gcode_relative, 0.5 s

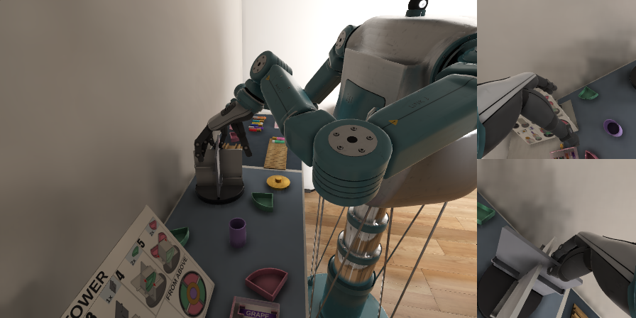R 491 -299 998, 3 6 -100, 99 -11 2, 2, tips 15 38 124, 24 55 126, 6 55 125. L 469 61 1152, 0 0 -100, -100 0 0, 96, tips 15 12 123, 23 -106 124, 6 -106 125. Base. Camera 478 638 1465, -6 -87 -49, -100 8 -2

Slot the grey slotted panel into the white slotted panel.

T1 G91 G1 X-1.0 Y0.3 Z-12.7 A-0.1 B0.0 C-0.2 S0.0
T1 M100 (thumb) 1.5 -0.3 -0.7
T1 M100 (index) 0.0 -0.9 -0.6
